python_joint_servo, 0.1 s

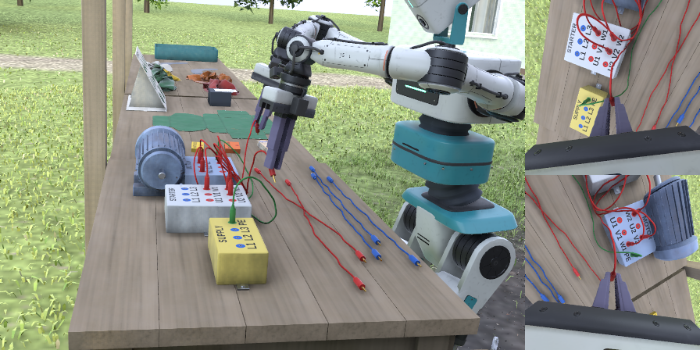R joints 119 51 -111 110 91 -84 8, 486 -271 1004, 24 -13 -96, 72 -64 27, 12. L joints 106 25 -100 75 95 -84 -21, 592 147 1006, 20 2 -98, -92 -34 -19, 11. Torso joints 351. Base. Camera 1062 1375 1369, -33 -90 -29, -94 32 7
right.servo_j([2.074, 0.896, -1.945, 1.923, 1.593, -1.467, 0.132])
right.gripper.move(0.012)
left.servo_j([1.847, 0.441, -1.748, 1.311, 1.666, -1.463, -0.370])
left.gripper.move(0.011)
torso.move(0.351)
base.move(0.000, 0.000, 0.000)

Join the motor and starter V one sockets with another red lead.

right.servo_j([2.076, 0.931, -1.926, 1.902, 1.566, -1.319, 0.267])
right.gripper.move(0.000)
left.servo_j([1.825, 0.434, -1.700, 1.254, 1.696, -1.325, -0.291])
left.gripper.move(0.000)
